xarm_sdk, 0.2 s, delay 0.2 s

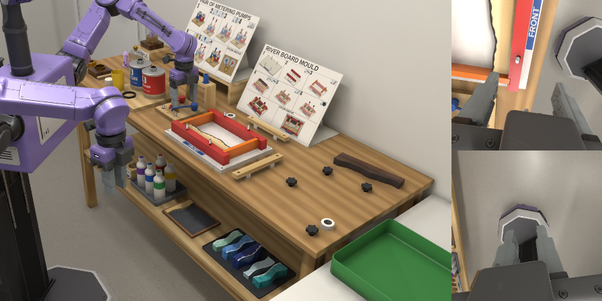R 455 -332 261, 0 0 -100, -39 -92 0, 26. L 456 329 187, 0 0 -100, -66 -75 0, 70. Base. Camera 865 -1263 958, -13 85 -51, 98 18 4
right.set_servo_cartesian([454.9, -332.2, 261.1, 179.9, 0.1, -23.2])
right.set_gripper_position(237)
left.set_servo_cartesian([456.1, 328.6, 186.9, 179.8, -0.2, -41.1])
left.set_gripper_position(634)
base.move(0.0, 0.0, 0.0)

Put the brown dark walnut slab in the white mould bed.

right.set_servo_cartesian([454.5, -331.7, 261.5, 179.9, 0.0, -23.2])
left.set_servo_cartesian([455.4, 328.5, 187.1, 179.8, -0.2, -41.1])
base.move(-2.9, 0.2, -7.9)
